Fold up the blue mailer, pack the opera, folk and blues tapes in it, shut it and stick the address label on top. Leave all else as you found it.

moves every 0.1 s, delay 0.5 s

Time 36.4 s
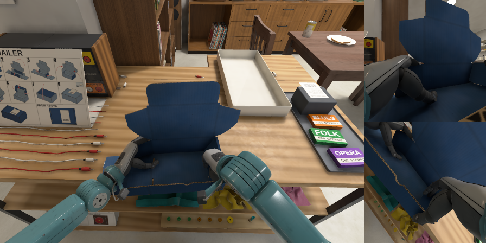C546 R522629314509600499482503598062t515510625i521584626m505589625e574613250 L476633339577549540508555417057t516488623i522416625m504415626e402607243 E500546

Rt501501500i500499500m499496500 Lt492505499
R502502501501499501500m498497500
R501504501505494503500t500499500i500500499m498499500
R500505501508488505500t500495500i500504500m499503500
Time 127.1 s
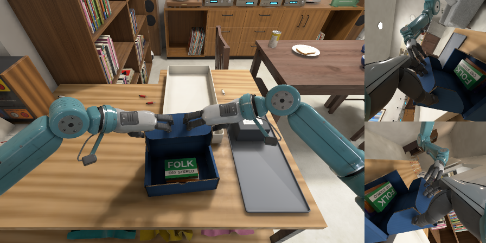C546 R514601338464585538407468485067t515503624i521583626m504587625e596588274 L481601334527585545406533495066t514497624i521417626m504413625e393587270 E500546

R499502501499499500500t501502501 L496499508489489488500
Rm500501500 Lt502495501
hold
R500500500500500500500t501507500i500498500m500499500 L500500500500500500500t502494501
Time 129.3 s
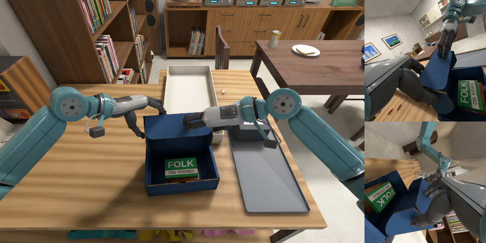C546 R513602336462582543407467482072t515501624i521588626m504588625e598590271 L478602340540592503430532436072t515496624i520408625m504411626e398590272 E500546

R506529492521495491500 L501523484515514510500t500493501
R507524496519492491500 L500520489512512513500i502506501
R508519498516490491500 L500517491509511514500t498496500
R507512500510492494500 L500512494506508510500
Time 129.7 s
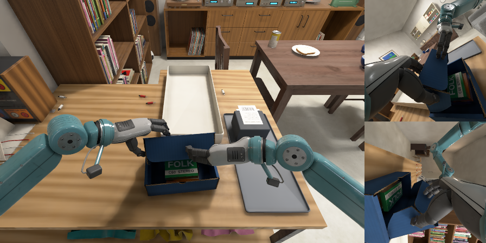C546 R515614322457556570410480461072t517501624i521588626m504588625e607597247 L480611326537590525419544460071t517496624i520408625m504411626e391594257 E500546

Rm500499500 L499506498502503505500t498498500i502507500
R502502503501500499500 Lt498500500i502507500
Lt498501500
Lt498502500
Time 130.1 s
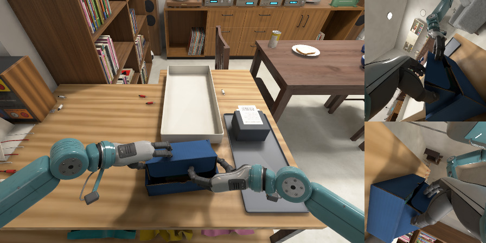C546 R517624317455541580413501451073t516502624i521589626m504590626e609597242 L480618320532587537410540483068t518493625i520409625m504411626e389594255 E500546

Rm499497499 Lt499503500
R501500503 Lt500504500
R500500500500500500500 L500500500500500500500
Rm499496500 Li501504500
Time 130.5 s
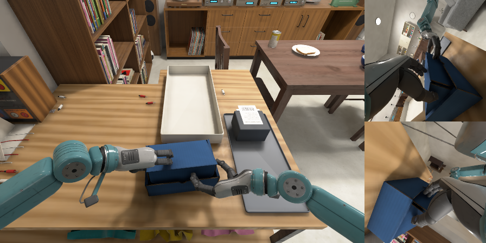C546 R518626317451536580417511445071t516503624i521589626m505591626e610596242 L480620319527588540406533490065t516491625i521411625m504411626e389593256 E500546

hold
Li500501500
hold
Li500501500
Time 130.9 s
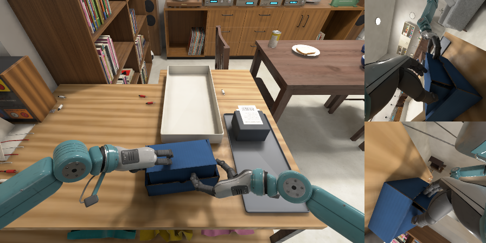C546 R518626317451536580417511445071t516503624i521589626m504591625e610596242 L480620319527588540406533490068t515494625i522412625m504411626e389593255 E500546

R500500503500501500500 L500502500499501502500i499500500
R500500504 L500503500i500499500
R500500503500501500500
R500500502
